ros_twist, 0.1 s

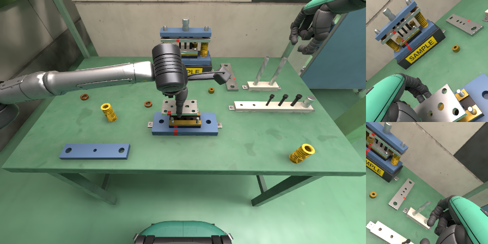R 523 -287 266, 0 0 -100, 100 -2 0, 11, tips 17 28 106, 18 65 108, 7 44 74, -10 40 66, -22 39 59. L 478 10 112, 0 1 -100, -100 1 0, 52, tips 15 -12 124, 23 -79 125, 6 -79 125, -10 -42 56, -22 -41 51. Base. Head 0 44. Camera 140 -1 459, 62 0 -79, 0 -100 0

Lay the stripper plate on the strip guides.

right_twist: {linear: {x: 0.000, y: 0.000, z: 0.000}, angular: {x: 0.00, y: 0.00, z: 0.00}}
right_gripper: {position: 0.012}
right_thumb: {thumb_x: 0.000, thumb_y: 0.000, thumb_z: 0.000}
right_index: {index_x: 0.000, index_y: 0.000, index_z: 0.000}
right_middle: {middle_x: 0.000, middle_y: 0.000, middle_z: 0.000}
right_ring: {ring_x: 0.000, ring_y: 0.000, ring_z: 0.000}
right_little: {little_x: 0.000, little_y: 0.000, little_z: 0.000}
left_twist: {linear: {x: -0.006, y: -0.024, z: -0.055}, angular: {x: 0.00, y: 0.00, z: 0.00}}
left_gripper: {position: 0.037}
left_thumb: {thumb_x: 0.000, thumb_y: 0.000, thumb_z: 0.000}
left_index: {index_x: 0.000, index_y: 0.000, index_z: 0.000}
left_middle: {middle_x: 0.000, middle_y: 0.000, middle_z: 0.000}
left_ring: {ring_x: 0.000, ring_y: 0.000, ring_z: 0.000}
left_little: {little_x: 0.000, little_y: 0.000, little_z: 0.000}
cmd_vel: {linear: {x: 0.000, y: 0.000}, angular: {z: 0.00}}
head: {pan: 0.00, tilt: 0.00}
